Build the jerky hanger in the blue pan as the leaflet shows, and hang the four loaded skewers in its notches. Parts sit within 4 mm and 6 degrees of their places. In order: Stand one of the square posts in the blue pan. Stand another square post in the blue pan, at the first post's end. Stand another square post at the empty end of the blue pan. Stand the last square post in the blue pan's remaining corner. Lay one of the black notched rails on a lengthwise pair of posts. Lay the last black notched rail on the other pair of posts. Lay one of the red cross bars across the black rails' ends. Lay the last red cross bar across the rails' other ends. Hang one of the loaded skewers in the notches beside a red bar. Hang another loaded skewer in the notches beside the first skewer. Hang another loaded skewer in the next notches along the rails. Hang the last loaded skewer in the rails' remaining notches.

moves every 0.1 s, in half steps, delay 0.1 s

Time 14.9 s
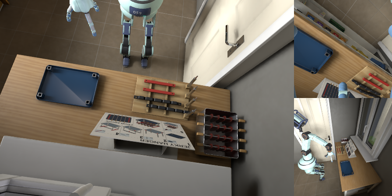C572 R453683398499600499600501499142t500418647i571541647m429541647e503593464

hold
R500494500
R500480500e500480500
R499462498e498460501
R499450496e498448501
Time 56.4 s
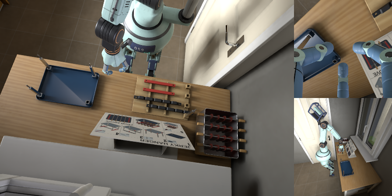C572 R491691340500600497531497405036t500474647i523513646m478513646e518567396

R604510456499464498500
R604512456499464498500
R602512455499464498500
R604512454501464498500
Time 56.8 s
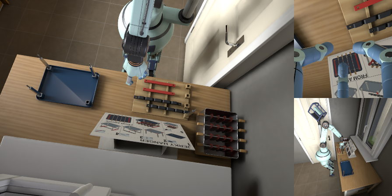C572 R513693330500600498555498417036t500474647i523513646m478513646e522568391

R604512454501466498500
R604512454500466500500
R602512455500466500500
R603512452499464498500
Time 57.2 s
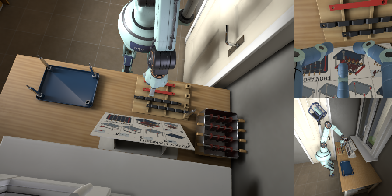C572 R535695321500600499575499434036t500474647i523513646m478513646e528571382

R603514452499464498500
R602514455499466498500
R604516456499466498500
R602516457500466500500
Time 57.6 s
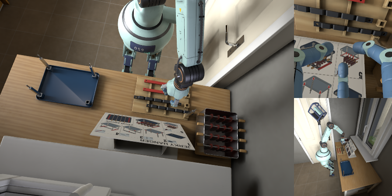C572 R558697311500600499590500456036t500474647i523513646m478513646e537577372

R599516458500466500500
R591514462499470498500
R569510472499478498500
R547508482500484500500
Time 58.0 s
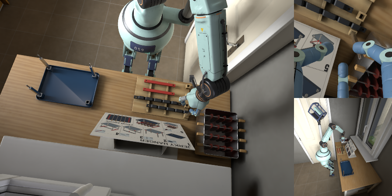C572 R579700302500600500598500479036t500474647i523513646m478513646e548586364

R522504490
R507500496499496498500
hold
hold
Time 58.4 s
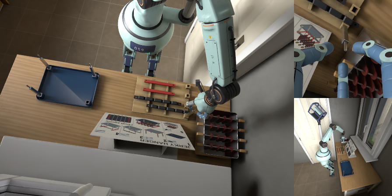C572 R585701299500600500599500486036t500474647i523513646m478513646e551589361

R498516501t500505500i496498500m503498500
R498532501
R498546501t500505500i496498500m504498500
R500552500t500505500i496497500m504498500
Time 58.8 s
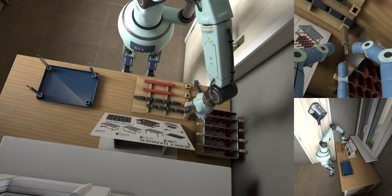C572 R585705299500600500599500486030t500478647i520512647m479512646e552590360

R501554502t500505500i496497500m504498500
R501548502t500505500i496497500m504498500
R500536500t500505500i496498500m504497500
R500524500t500505500i496498500m504497500
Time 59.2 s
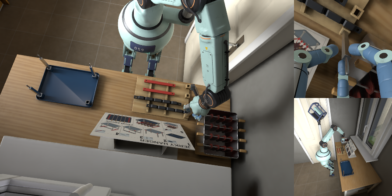C572 R585716299500600500599500486020t500483647i516509647m484510646e554595356

R500512500t500505500i496498500m504497500
Rt500505500i495497500m504498500
Rt500505500i499500500m500501500
Rt500505500m500501500
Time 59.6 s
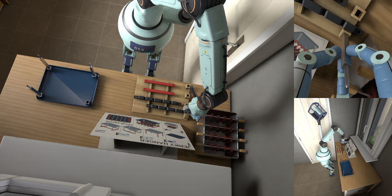C572 R585719299500600500599500486010t500489647i513507647m487507647e555597354

Ri498499499m502500499
Rt500502498i493496497m506496497
Rt500505496i489494495m511494495
Rt500507495i487493493m513493493
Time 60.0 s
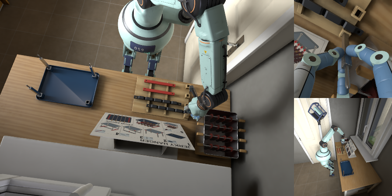C572 R585719299500600500599500486008t500493647i512507647m487508647e555597354

Rm512494494
Ri488495494
R500496500
R500480500
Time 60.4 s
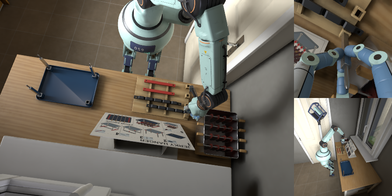C572 R585719299500600500599500486005t500494646i511505646m488506646e555597354

R498464501
R494452502500502500500
R484452502500506500500
R452464504500516500500
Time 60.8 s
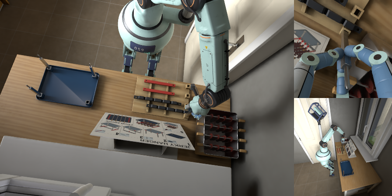C572 R584712299500600500599500486005t500494646i511505646m488506646e553593357

R420480509500528500500
R398488512500534500500
R392492514500536500500
R390494512500538500500
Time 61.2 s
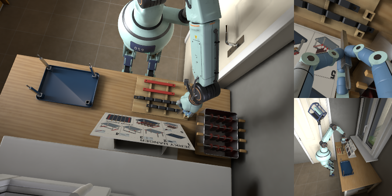C572 R569707301501600499595499468005t500494646i511505646m488506646e544587361

R390496512500538500500
R390496514500536500500
R390494514500536500500
R392496514498536501500
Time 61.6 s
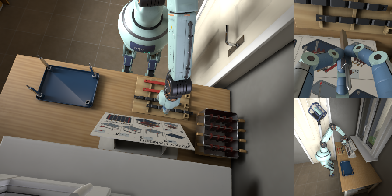C572 R545706304502600499582498443005t500494646i511505646m488506646e533582365

R392496514498536501500
R390496512500538500500
R390496512501538502500
R391498512501536502500
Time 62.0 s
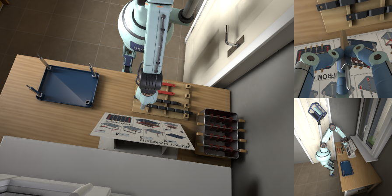C572 R521705307502600497563497423005t500494646i511505646m488506646e522579368

R392498514501536502500
R392498514498536501500
R390500512498536501500t500506497m512495494
R390500512501536502500
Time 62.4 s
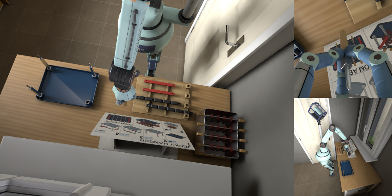C572 R497704310501600497540496408005t500494646i511505646m488506646e513579370

R390502512501538502500
R391502512499538502500
R394502513499536502500
R396500513499534502500
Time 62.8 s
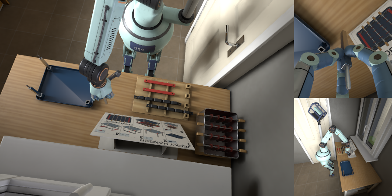C572 R473705313500600496513496401005t500494646i511505646m488506646e503582370

R402502511499532502500
R425500507501526502500
R452500504500516500500
R476500502498508501500
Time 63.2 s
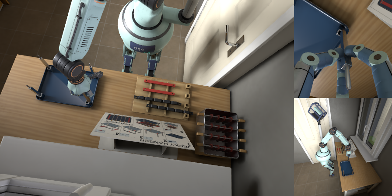C572 R453705316499600496489496401005t500494646i511505646m488506646e493585370

hold
R500498500501500502500
hold
hold
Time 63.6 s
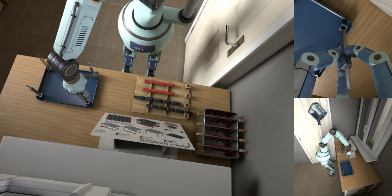C572 R449705316498600495486495401005t500494646i511505646m488506646e492586370

R504510499502502499500
R505520497
R503524497501502498500
R502524499
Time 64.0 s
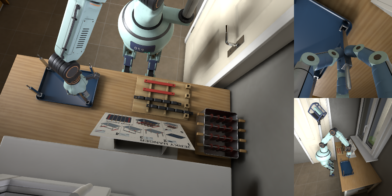C572 R450707316499600496485496401005t500494646i511505646m488506646e491587368

R500524500
R500522500
R500524500
R500528500
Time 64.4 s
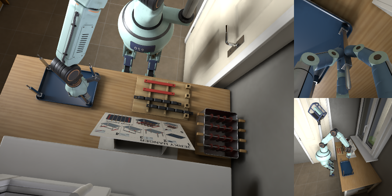C572 R450712315499600497484496401005t500494646i511505646m488506646e490590366

R500528500
R500528500
R501524502t500505497i487495493
R500516500
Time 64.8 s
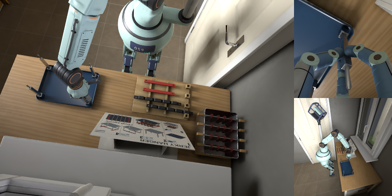C572 R450718315500600497484496401005t500494646i511505646m488506646e488593364

R500508500
hold
hold
R500504500500500500500t500504499i491496496m509497496
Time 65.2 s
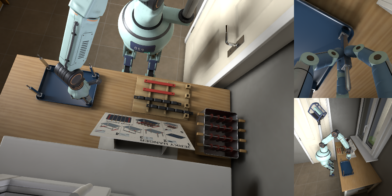C572 R450720315499600496484496401005t500494645i511505646m488506646e487594363

R500500500t500501500i497499499m503499499
R500484500t500499500i501501500m499501500
R500462500t500497500i502502500m497502500
R500436500t500495499i504502499m496502499
R502422501t500481500i514509499m485509499
